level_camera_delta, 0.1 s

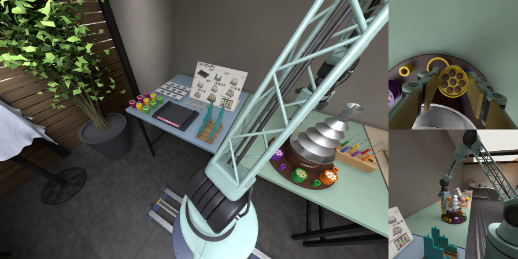R 576 558 546, 2 100 0, 92 -2 39, 50. Base. Camera 1443, 0 73 68, 100 0 0

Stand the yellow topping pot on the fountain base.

R476523486500495502498
